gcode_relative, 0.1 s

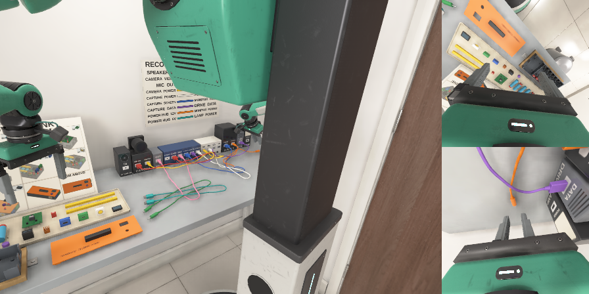R 440 -646 69, -5 -49 -87, 99 -10 0, 26. L 368 341 212, 0 0 -100, -41 91 0, 110. Base. Camera -291 397 548, 64 -66 -39, -70 -71 5

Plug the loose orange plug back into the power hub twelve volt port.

T1 G91 G1 X-0.4 Y-0.2 Z-10.9 A0.0 B0.0 C0.8 S25.8
